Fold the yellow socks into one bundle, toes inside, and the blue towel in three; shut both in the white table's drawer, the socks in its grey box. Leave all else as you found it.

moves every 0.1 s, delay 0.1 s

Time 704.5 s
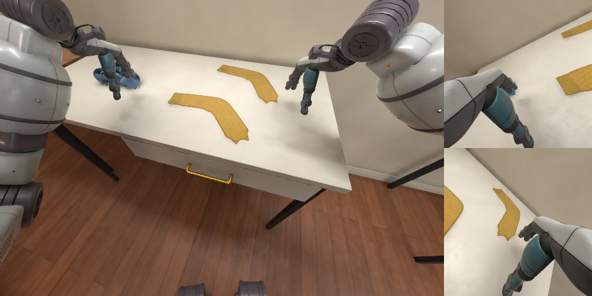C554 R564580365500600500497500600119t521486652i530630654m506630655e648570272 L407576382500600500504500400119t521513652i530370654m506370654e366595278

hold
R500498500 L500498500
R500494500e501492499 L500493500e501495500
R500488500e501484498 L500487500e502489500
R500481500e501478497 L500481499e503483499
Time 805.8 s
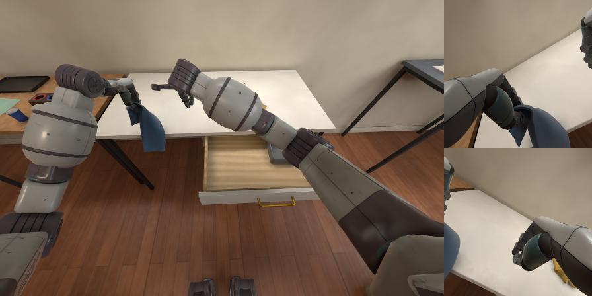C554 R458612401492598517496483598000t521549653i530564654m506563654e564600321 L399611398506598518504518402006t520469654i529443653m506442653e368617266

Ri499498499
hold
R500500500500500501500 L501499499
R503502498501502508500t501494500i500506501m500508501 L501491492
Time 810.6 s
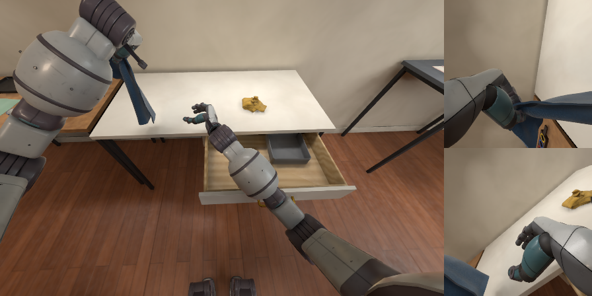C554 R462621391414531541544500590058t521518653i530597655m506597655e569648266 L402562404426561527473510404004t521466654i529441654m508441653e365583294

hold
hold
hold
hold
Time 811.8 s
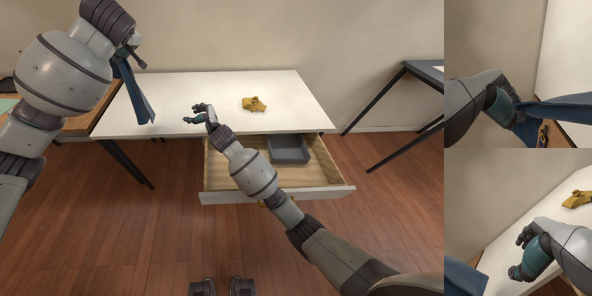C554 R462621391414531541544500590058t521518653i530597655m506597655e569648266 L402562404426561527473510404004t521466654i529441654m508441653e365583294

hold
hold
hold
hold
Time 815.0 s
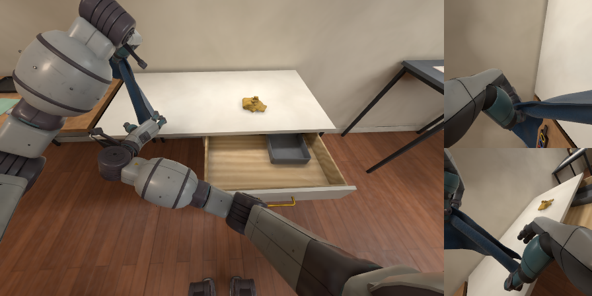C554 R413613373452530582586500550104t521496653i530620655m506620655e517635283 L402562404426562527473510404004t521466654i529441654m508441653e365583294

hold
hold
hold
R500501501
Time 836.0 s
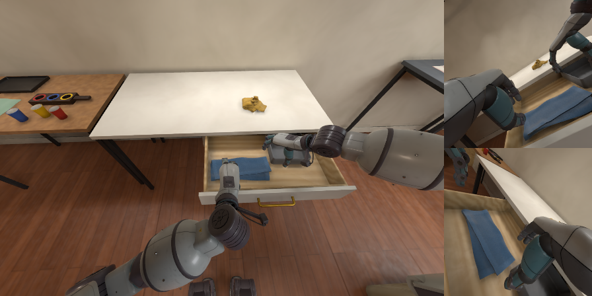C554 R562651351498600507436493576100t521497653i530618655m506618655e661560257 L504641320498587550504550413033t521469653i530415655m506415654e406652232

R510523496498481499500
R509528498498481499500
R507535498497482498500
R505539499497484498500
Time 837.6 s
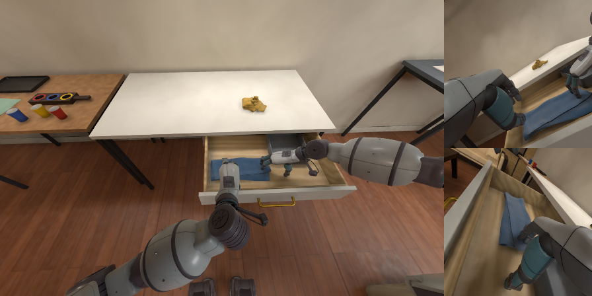C554 R568681347500600501408500539101t521497653i529618654m505618655e655569266 L504641320498587550504550413033t521469653i530415655m506415654e406652232

R499501486i501500500
R500501486
R500500486
R500499487
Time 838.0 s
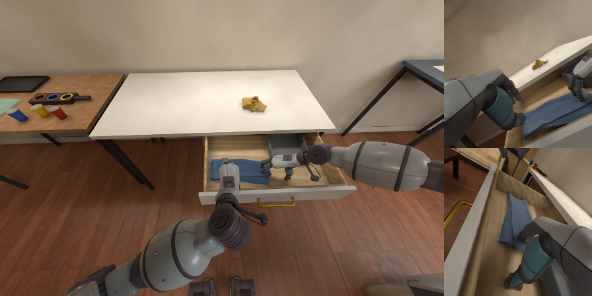C554 R568681342500600501408500539101t521497653i530619654m506619654e656568263 L504641320498587550504550413033t521469653i530415655m506415654e406652232

R500490491
R500480497
R500473500
R500475500
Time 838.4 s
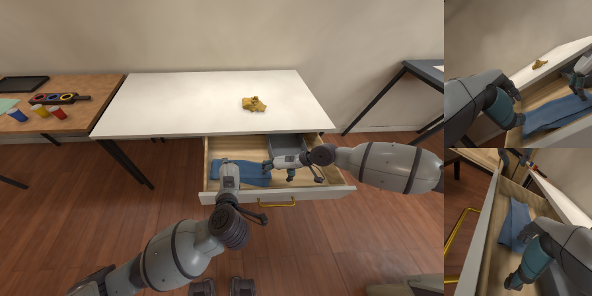C554 R567676339500600501408500539101t521497653i530618654m506619655e658566260 L504641320498587550504550413033t521469653i530415655m506415654e406652232

R500483500i499500500
Rm499500500
hold
hold
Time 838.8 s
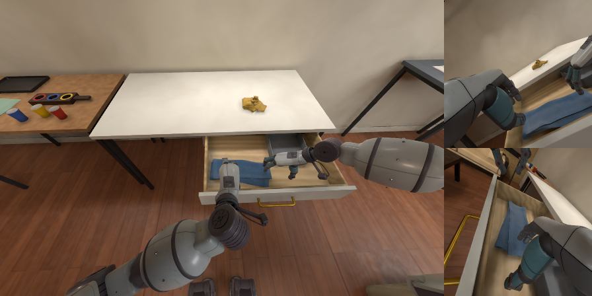C554 R568670339500600500408500539101t521497653i530619654m506619654e660563258 L504641320498587550504550413033t521469653i530415655m506415654e406652232

R499478505500506500500t500497500i500503500m500503500e503488497 L503500491503500500500
R499456510500512500500t500493500i500507500m500507500e507480491 L505501482505500500500
R499445514501516500500t500491499i500509500m500510500e507480489 L506501478506500501500
R498452514500517500500t500493498i500507499m500508500e505486492 L506504478506500501500
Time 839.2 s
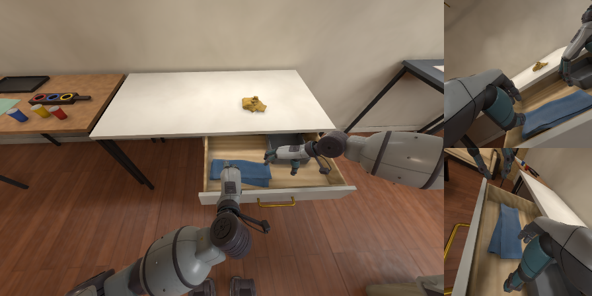C554 R567659341500600501413500549112t521492653i530625654m505624655e661559256 L505642316498585553504553416033t521469653i530415655m506415654e405652229

R496459522501517501500t500496499e502490499 L506506481506500501500
R494469528500518501500 L506510483505500500500
R492476532500519500500 L505513484505500500500
R491479535501519500500 L505514485505500500500
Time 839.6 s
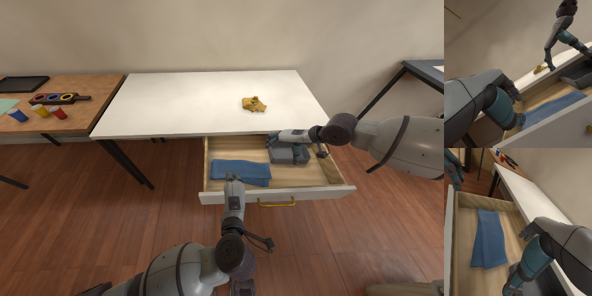C554 R565643351500600501428499570119t521486652i530629653m505630655e662555256 L508644308498580560503560420033t521469653i530415655m506415654e404653222

R490481535501519500500 L504514484505500500500
R490482535501519500500 L505514484505500500500e494498490
R490481536501519500500 L505514484505500500500
R490482537501519500500 L504514485505500501500
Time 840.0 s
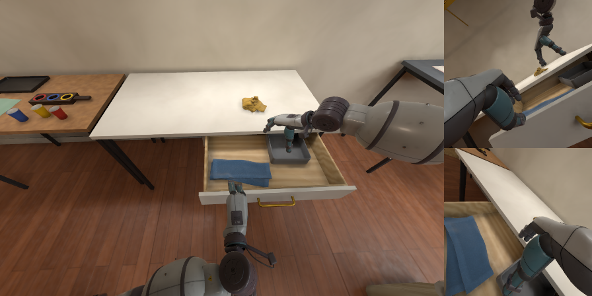C554 R562634366500600502450498587119t521486652i530629653m505630655e658557265 L509650302498575566503566425033t521469653i530415655m506415654e402652217

R490485539501519500500 L503514487504500501500
R490487542501519499500e479507535 L503514490503501500500
R489491548501518499500e475507539 L502515494
R487494552501518500500e470509542 L500515498501500500500
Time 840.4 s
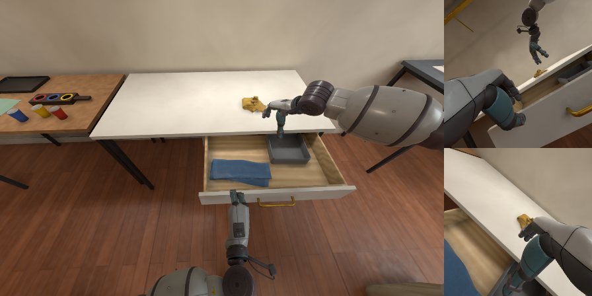C554 R558628383500600503476497597119t521486652i530629653m505630655e651561277 L511655297498571570502571429033t521469653i530415655m506415654e401652213

R487497554501518500500e467513541 L500515500
R487498555501518499500e463511542 L500514500
R487498555501518499500e460508542 L500514500
R486498555501518499500e457507541 L500514500
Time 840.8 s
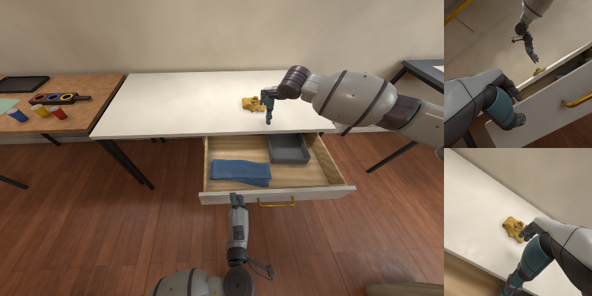C554 R553626405500600503502497600119t521486652i530629653m505630655e638565294 L511661296497570571502571430033t521469653i530415655m506415654e400651212

R487498554501518499500e455506539 L500514500
R487499554502517499500e453505537 L500514500
R489502554502516499500e451504535 L500512500
R490507554501514499500e448504532 L500509500
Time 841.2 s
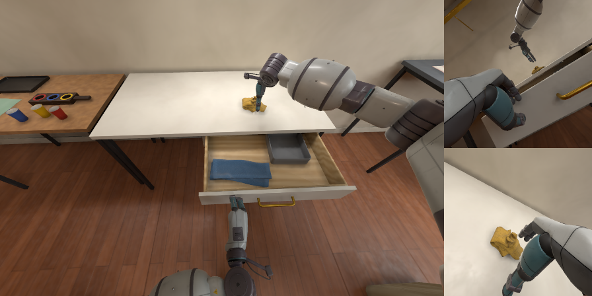C554 R548625428501600504527496596119t521486652i530629653m505630655e620567311 L511667296497570571502571430033t521469653i530415655m506415654e400651212

R493515553501512499500e447505529 L500505500
R495518549501509499500e449505524 L500503500
R498515530501505499500e467504514
R499505512
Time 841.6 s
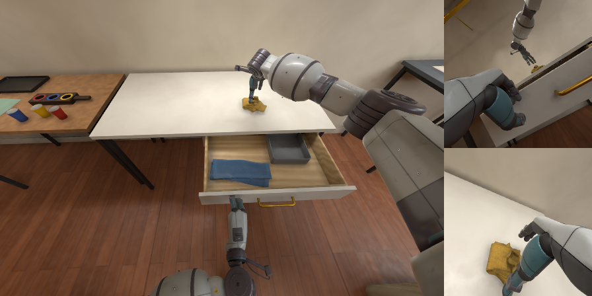C554 R546630448502600503542496591119t521486652i530630653m505630655e599568324 L511669296497571571502571429033t521469653i530415655m506415654e400651211

hold
hold
hold
hold
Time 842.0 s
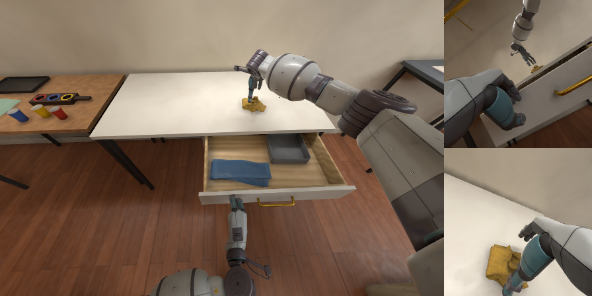C554 R546630450502600504542495591119t521486652i530630653m505630655e595569325 L511670297497571571502571430033t521469653i530415655m506415654e400651212

R499502501
R499502501 L500500501
hold
hold
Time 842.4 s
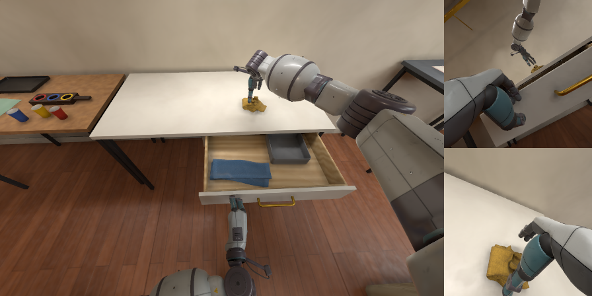C554 R546631450502600504542495591119t521486652i530630653m505630655e595569325 L511670297497571571502571429033t521469653i530415655m506415654e400651212

hold
R502516501
R504531502
R504538502500501500500
R503531502
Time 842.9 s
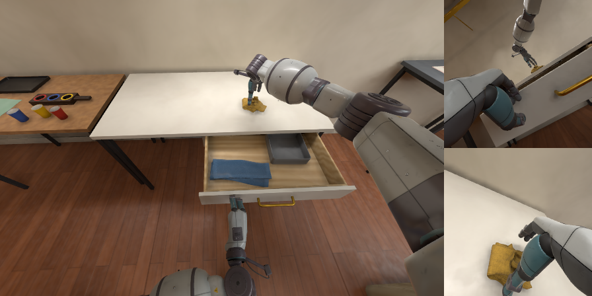C554 R547637451502600504542495591119t521486652i530630653m505630655e593572325 L511670297497571571502571429033t521469653i530415655m506415654e400651212

R501526500e496509499
R500522499
R499512500
R500504500
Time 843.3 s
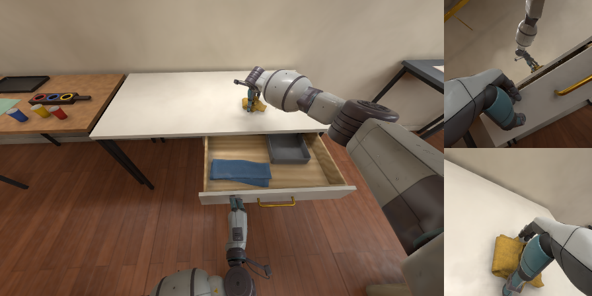C554 R547648451502600504543495590119t521486652i530630653m505630655e591576324 L511669297497571571502571429033t521469653i530415655m506415654e400651212

hold
hold
Rt500502501i500495501m500499500
Rt500505501i500491501m500495500
Rt500508502i500489501m500492500
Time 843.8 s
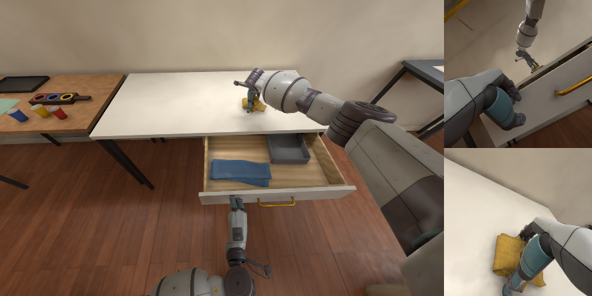C554 R547649451502600504543495590119t521487652i529626654m505629655e591577325 L511669297497571571502571429033t521469653i530415655m506415654e400651212

Rt500511501i500490500m500490500
Rt500513501i500490500m500489500
Ri500490500m500489500
Ri500490500m500489500
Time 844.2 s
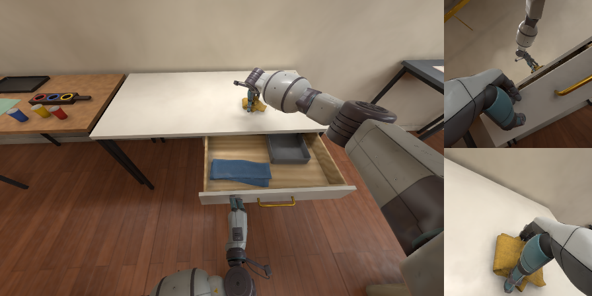C554 R547649451502600504543495590101t521494654i529614655m506618655e591577325 L511669297497571571502571429033t521469653i530415655m506415654e400651212

R501503501501500500500t501507499i500489500m500490500
Rt501510500i500489500m500490500
Rt501513501i500489500m500489500
Rt500515501i500489500m500489500
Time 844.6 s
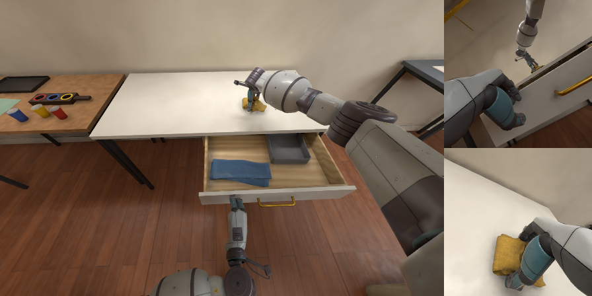C554 R547649451501600504543496590079t521501653i529598655m506603655e591577325 L511669297497571571502571429033t521469653i530415655m506415654e400651212

Rt500514501i500489500m500489500
Rt500512500i501489500m500489500
R501504501t501511500i501489500m500489500
Rt501512500i500494500m500489500
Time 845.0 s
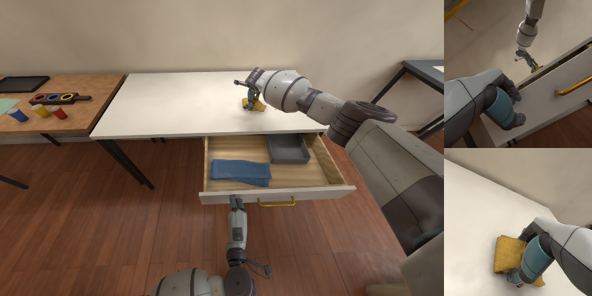C554 R547649451501600504543496590056t521511653i530585655m506588655e591577325 L511669297497571571502571430033t521469653i530415655m506415654e400651212

Rt501513500i500494500m500494500
Rt500514500m500494500
Rt500514500
Rt500515500
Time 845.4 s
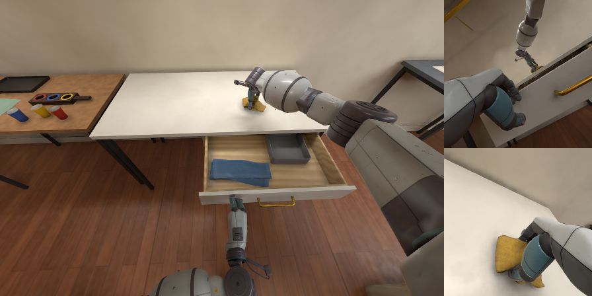C554 R547649451501600504543496590039t521519654i530578655m506579655e591577325 L511669297497571571502571430033t521469653i530415655m506415654e400651212

Rt501516499
Rt501509499i500497499m500498499
Rt501507499i500493499m500496499
Rt501508498i499491498m500495499
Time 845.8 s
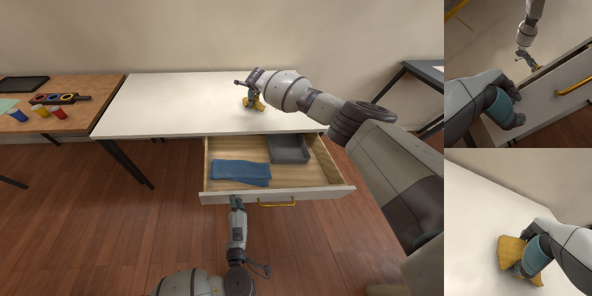C554 R547649451501600504543496590027t521529654i530577655m506577654e591577325 L511669297497571571502571430033t521469653i530415655m506415654e400651212

Rt501511498i499491498m500495499
Rm500496499
Ri500495499
Rt501508499i500495499m500497500
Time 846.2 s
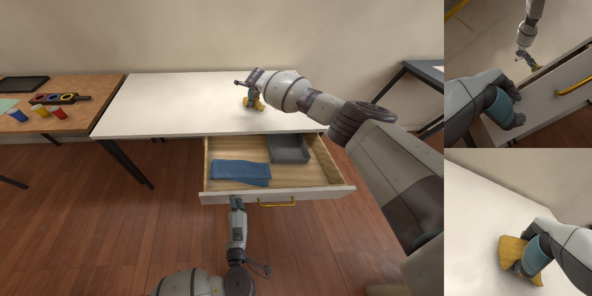C554 R547649451501600505543495590016t521534653i529570654m506571653e591577325 L511669297497571571502571430033t521469653i530415655m506415654e400651212

Rt501507499i500496499
Rt501505499
Ri500497500
R501504501t501503500i500498500
Rt501502500m500499500
hold
hold
hold
hold
Rt500502500i500498500
hold
hold
R500505500
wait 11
R501506500
hold
hold
hold
R501503500
R501500500
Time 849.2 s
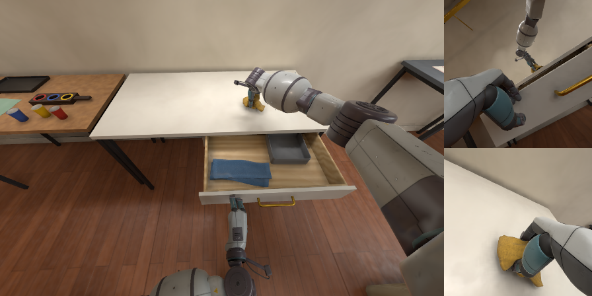C554 R547649451501600505543495590015t521534653i530570655m506570654e591577325 L511669297497571571502571430033t521469653i530415655m506415654e400651212

R500497500
R500492500
R500477497
R501463493e515483499
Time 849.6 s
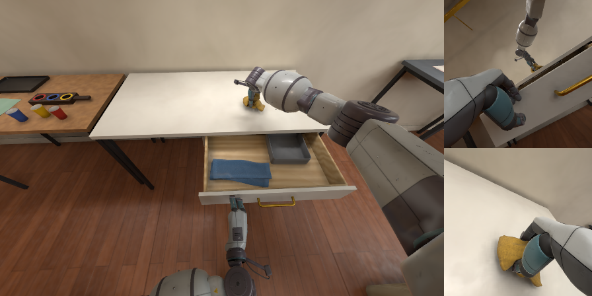C554 R547647451502600505543495590016t521534653i530570655m506570654e592576324 L511669297497571571502571429033t521469653i530415655m506415654e400651212

R501456491m500499500e518479499
R501459491 L500500499
R500476494
R500490499
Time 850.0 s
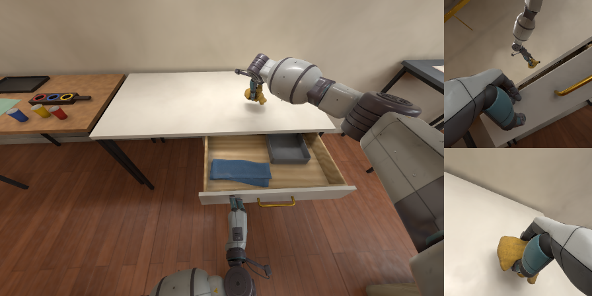C554 R547631448502600506543494590016t521534653i530570655m506569654e598569324 L511669297497571571502571429033t521469653i530415655m506415654e400651212

Ri500497499m500499500
hold
hold
Rt501503500
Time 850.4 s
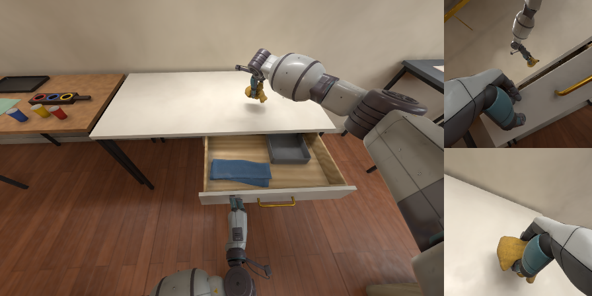C554 R548629447502600505543495590015t521534653i530569655m505569655e599568323 L511669296497571571502571429033t521469653i530415655m506415654e400651211

R501500499
R501500499m500499500
R501500499m500498500
Rt501504499
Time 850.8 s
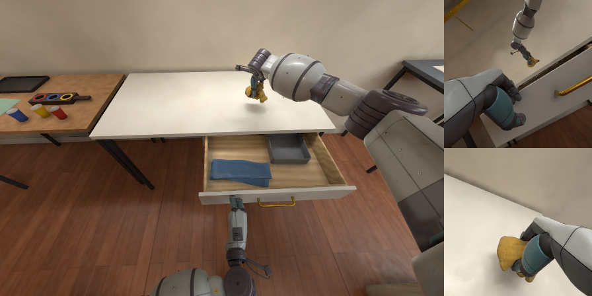C554 R548629447502600505543495590015t521534654i530569655m505569655e599568323 L511669297497571571502571429033t521469653i530415655m506415654e400651212

Ri500497499
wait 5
R512499480501496500500
R524499461502492499500
R534499450503490499500t500503500e563498462
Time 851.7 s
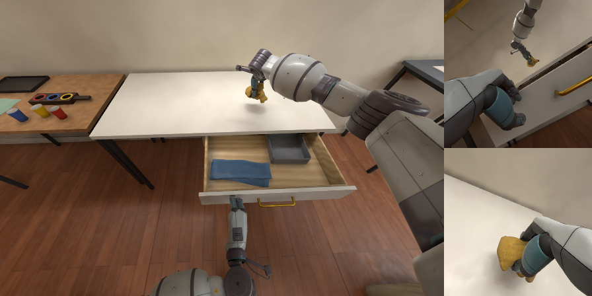C554 R549628444502600505541494591014t521534653i530569655m505568655e603568321 L511669296498571571502571429033t521469653i530415655m506415654e400651211

R532499449502490500500e559495459
R531499450502490500500e556494457
R529500451501490500500e552494455
R530501450501490500500t500504499e548494453
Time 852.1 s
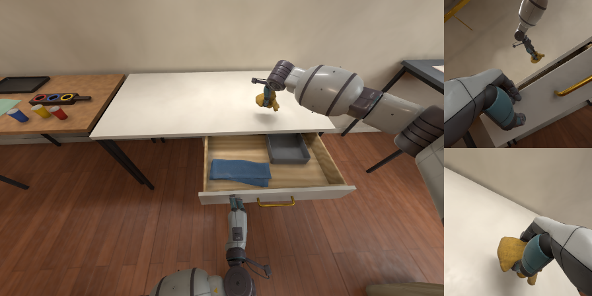C554 R561628424503599511528489595014t521534654i530569655m505568655e627568305 L511669297498571571502571429033t521469653i530415655m506415654e399651212

R531498450502490500500e545490451
R531501450502491500500e542488449
R530503450501491500500e538487449
R527509450501492500500i500497500e534488449
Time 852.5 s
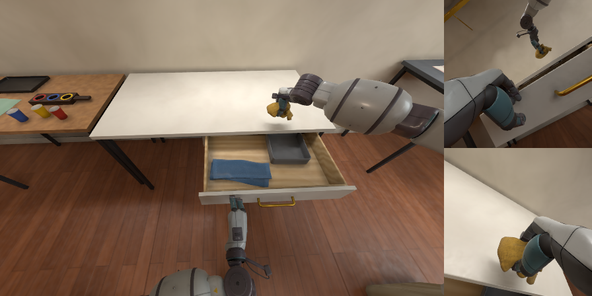C554 R574628404502599515514485598013t521535653i530569655m505568655e646564285 L511669297498571571502571429033t521469653i530415655m506415654e399651212

R525514451501493500500e529487452
R523519452500494500500e525489454
R521522456500495500500i500496499e520491458
R516530466500496501500m500498500e512497470
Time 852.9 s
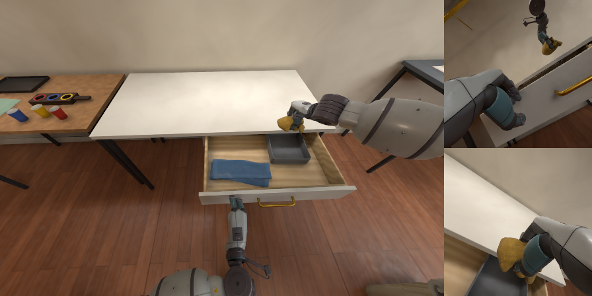C554 R584633384501599517504483598013t521535653i530569656m505568655e658559264 L511669297498571571502571429033t521469653i530415655m506415654e400651212

R511537480e505503484
R506548494500499500500m500498499e498513500
R502552506500499500500t500504500
R500552512
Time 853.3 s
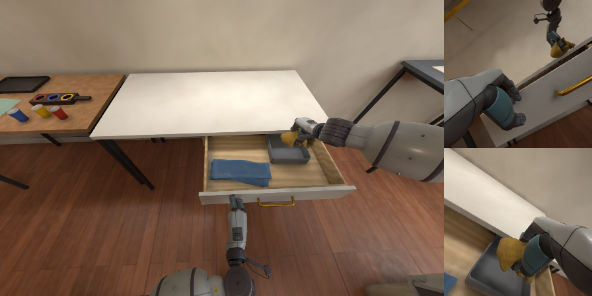C554 R589648374500598518501482598013t521535653i530568656m505567655e661561257 L511669297497571571502571430033t521469653i530415655m506415654e400651212

R499547515
R499542515t500505499i500496499m500498500
R500536513
R500531510e489515512
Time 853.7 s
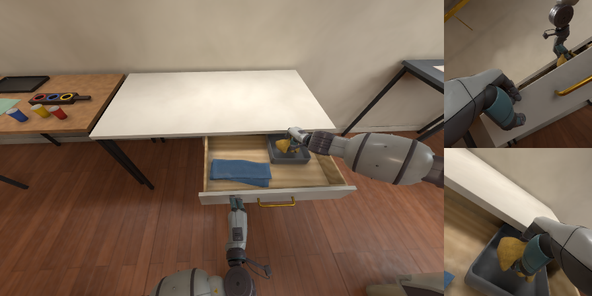C554 R589668380500599517500483599012t521535654i530568656m505567655e656571263 L511669297497571571502571429033t521469653i530415655m506415654e400651212

R500527506i499496499
R499516504t500505499
hold
hold
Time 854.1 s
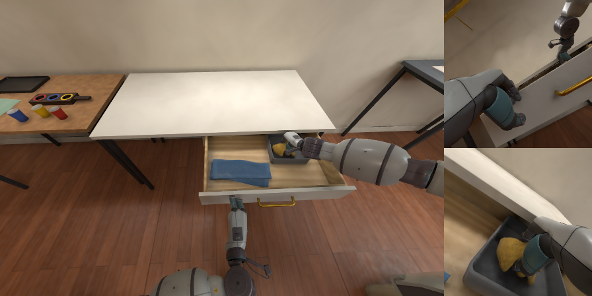C554 R589679383500599517500483599011t521535654i530568656m505566655e652577267 L511670297497571571502571429033t521469653i530415655m506415654e400651212

Ri500496499
hold
hold
Rm501498499
hold
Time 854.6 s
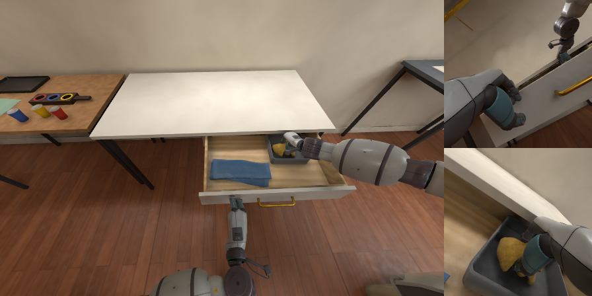C554 R589679383500598517500483598011t521535654i530567656m506566655e652577267 L511670297497571571502571429033t521469653i530415655m506415654e400651212

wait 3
Rt500503499i500499499m500501499
Rt500496500i500511501m499513501
Rt500488499i500519500m500526500
Rt500486499i500522499m500521499
Rt501487499i500522497m500517499
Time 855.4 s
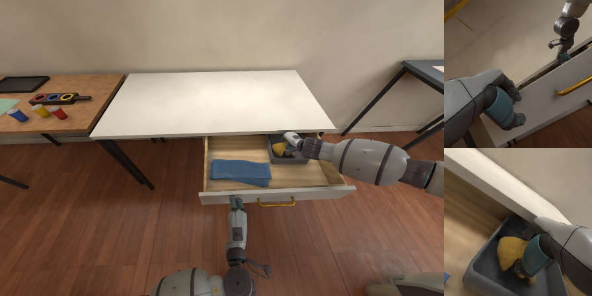C554 R589679383500598517500483598028t521530654i530578656m505579656e652577267 L511670297497571571502571429033t521469653i530415655m506415654e400651212

Rt500494500i500512499m500509500
Rt500499500m500508500
Rm500507500
Ri500499500
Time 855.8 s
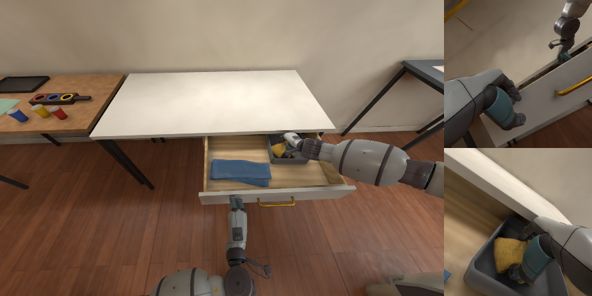C554 R589680383500598517500483598056t521519653i530597654m506593655e652577267 L511669297497571571502571429033t521469653i530415655m506415654e400651212

Rm500505500
R500490500
R501477496
R501464492m500504500
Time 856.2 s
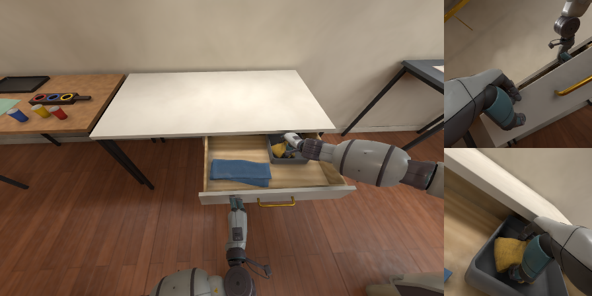C554 R589679381500599517500483599056t521520653i530596655m506596654e652577266 L511669297497571571502571429033t521469653i530415655m506415654e400651212

R500455490m500506500
R499449490m500510500 L499500499
R499452488e513473487
R500452489m500498500
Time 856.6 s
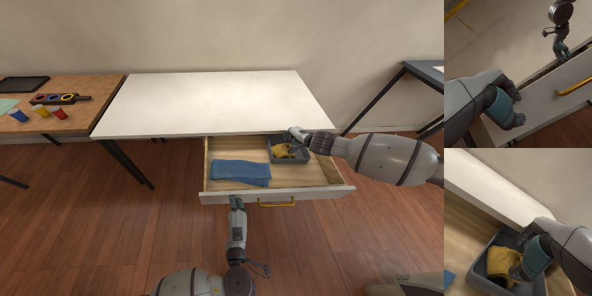C554 R589664378500598518500482598058t521520653i530596655m506600654e657569261 L511669297497570571502571430033t521469653i530415655m506415654e400651212

R501449490m500496500
R501458492m500496500
R500478496
Rm500499500
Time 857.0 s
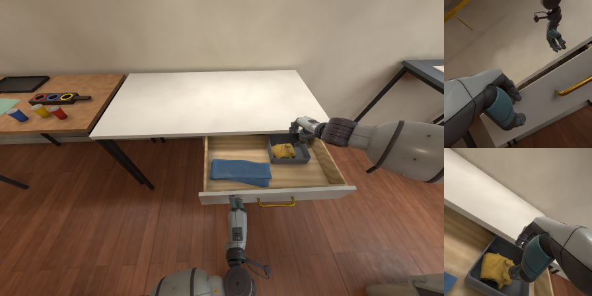C554 R589643373500598518500482598057t521520653i530596655m506597654e662559255 L511669297497570571502571430033t521469653i530415655m506415654e400651212

hold
hold
hold
R501491499 L500504514
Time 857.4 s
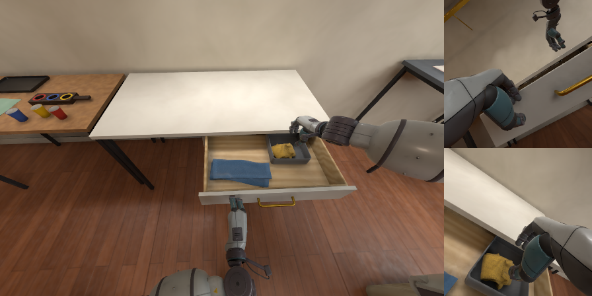C554 R589642373500598517500483598057t521520653i530596655m506597654e662558254 L511669296497571571502571429033t521469653i530415655m506415654e400651211

R502483498 L499508529e502500518
R506480495 L498508541e502500525
R509484493 L497508548m500496502e502500529
R511486492 L497506555e503500531
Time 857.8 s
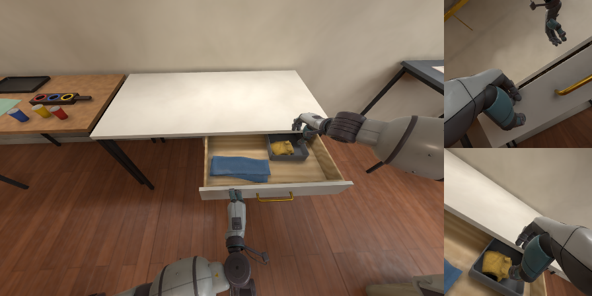C553 R591636372500598518500482598057t521520653i530596655m506597654e663556253 L511671308497569572502572431031t521469653i530415655m506421652e401652218

R513485491 L497503557m500492503e503498532
R513486489 L496503558m500491503e503497533
R514486489 L496502557m500490503e503497533
R513486489 L496502557e504497533
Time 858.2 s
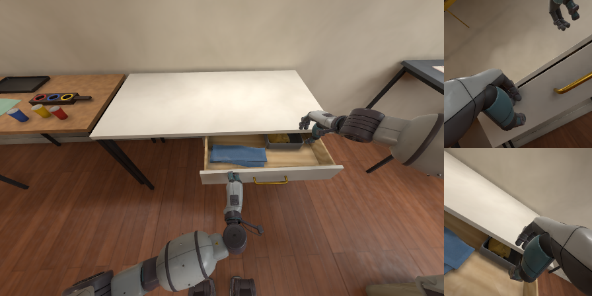C553 R596630367500598518500482598057t521520653i530596655m506597654e665551246 L510672329497569572503572431031t521469653i530415655m506419653e403651230

R513486490 L496502557m500490503e505495533
R513486490 L496502557m500489503e505494533
R514486489 L496502557m500489503e506494533
R514486489 L496501557e507493533
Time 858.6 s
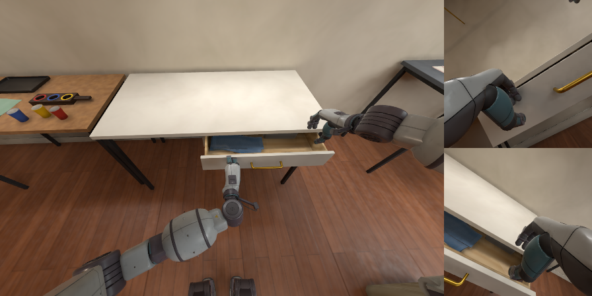C553 R601624362500598518500482598057t521520653i530596655m506597654e667546238 L509672351497570572503572430033t521469653i530415655m506417654e406650242

R514486489 L496501557m500490502e508492533
R512486490 L496501556e508491532
R511488490 L496501553m499490502e508492531
R510491493 L497500547e507492527
